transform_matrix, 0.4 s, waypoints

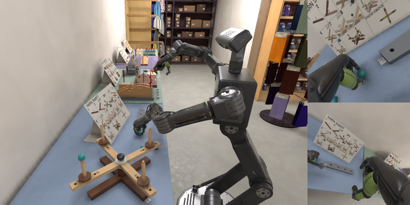R 462 -265 375, 1 1 -100, 100 0 1, 39, tips 15 10 115, 15 84 115, 6 43 74, -10 41 66, -21 39 60. L 549 -16 21, 0 0 -100, -97 -26 0, 11, tips 15 -28 124, 15 -66 125, 7 -43 67, -10 -40 60, -21 -40 54. Base. Camera 170 1056 772, 23 -88 -42, -97 -26 1
right matrix: -0.004 1.000 0.006 0.462 1.000 0.004 0.011 -0.265 0.011 0.006 -1.000 0.375; gripper: 0.039; thumb: 0.015 0.010 0.115; index: 0.015 0.084 0.115; middle: 0.006 0.043 0.074; ring: -0.010 0.041 0.066; little: -0.021 0.039 0.060
left matrix: 0.259 -0.966 0.002 0.549 -0.966 -0.259 -0.005 -0.016 0.005 0.000 -1.000 0.021; gripper: 0.011; thumb: 0.015 -0.028 0.124; index: 0.015 -0.066 0.125; middle: 0.007 -0.043 0.067; ring: -0.010 -0.040 0.060; little: -0.021 -0.040 0.054
base: 0.000 0.000 0.000

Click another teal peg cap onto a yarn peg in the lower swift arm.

right thumb: 0.015 0.011 0.114; middle: 0.006 0.043 0.075
left matrix: 0.259 -0.966 0.002 0.561 -0.966 -0.259 -0.006 0.012 0.006 0.000 -1.000 0.092; gripper: 0.000; thumb: 0.016 -0.040 0.121; index: 0.017 -0.054 0.122; middle: 0.007 -0.044 0.063; ring: -0.010 -0.041 0.058; little: -0.021 -0.041 0.052
